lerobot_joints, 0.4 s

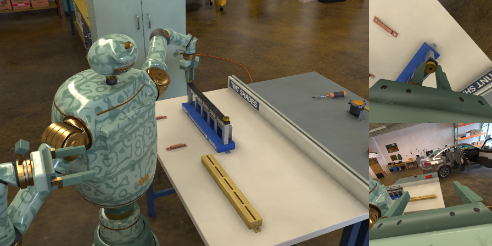R joints -2 48 74 132 -76 99 -47, 254 -350 478, 59 81 -7, 81 -58 3, 110. L joints 62 128 -112 56 -64 77 60, -101 778 183, 0 0 -100, 21 98 0, 27. Torso joints 388. Base. Camera 852 -857 1025, -45 74 -51, 86 51 -2
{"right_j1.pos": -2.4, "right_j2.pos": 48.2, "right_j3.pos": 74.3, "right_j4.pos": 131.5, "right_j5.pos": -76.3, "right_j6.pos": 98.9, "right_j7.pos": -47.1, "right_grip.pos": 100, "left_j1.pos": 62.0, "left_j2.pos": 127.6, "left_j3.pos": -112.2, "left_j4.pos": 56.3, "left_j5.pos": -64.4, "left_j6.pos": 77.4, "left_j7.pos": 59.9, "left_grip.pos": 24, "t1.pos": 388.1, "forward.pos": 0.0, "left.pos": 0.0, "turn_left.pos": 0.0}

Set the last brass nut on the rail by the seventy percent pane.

{"right_j1.pos": -2.5, "right_j2.pos": 48.0, "right_j3.pos": 74.1, "right_j4.pos": 131.5, "right_j5.pos": -76.4, "right_j6.pos": 98.9, "right_j7.pos": -47.3, "right_grip.pos": 100, "left_j1.pos": 66.3, "left_j2.pos": 128.5, "left_j3.pos": -109.9, "left_j4.pos": 56.4, "left_j5.pos": -71.8, "left_j6.pos": 79.8, "left_j7.pos": 7.1, "left_grip.pos": 1, "t1.pos": 389.3, "forward.pos": 0.0, "left.pos": 0.1, "turn_left.pos": 0.0}
